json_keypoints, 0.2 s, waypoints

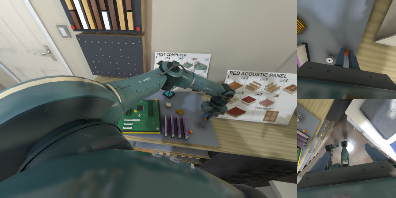R 348 -228 309, 0 0 -100, 0 -100 0, 110. L 581 67 40, 0 0 -100, 60 -80 0, 15. Base. Head 46 44. Camera 86 59 545, 50 51 -70, 72 -69 0
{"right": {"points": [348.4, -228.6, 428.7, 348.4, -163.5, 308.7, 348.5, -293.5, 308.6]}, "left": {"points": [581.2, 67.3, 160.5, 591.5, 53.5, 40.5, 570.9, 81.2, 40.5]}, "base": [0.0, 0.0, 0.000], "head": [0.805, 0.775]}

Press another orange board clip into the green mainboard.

{"right": {"points": [348.3, -228.5, 428.7, 348.3, -163.4, 308.8, 348.3, -293.4, 308.7]}, "left": {"points": [564.2, 78.3, 184.9, 570.1, 70.2, 64.9, 558.1, 86.4, 64.9]}, "base": [-0.1, 0.0, 0.000], "head": [0.802, 0.775]}
